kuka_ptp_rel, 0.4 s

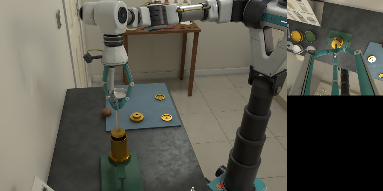R joints 86 24 -63 53 -104 99 -17, 709 -117 321, 9 15 -98, -71 -68 -17, 4, tips 0 -8 199, 9 5 200, -7 4 199. Torso joints 493. Base. Camera 1084 532 831, -51 -68 -53, -80 60 0

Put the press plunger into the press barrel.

PTP_REL {A1 -0.87, A2 0.44, A3 -0.15, A4 0.71, A5 -0.10, A6 -0.70, A7 0.14}
GRIP(4.6)
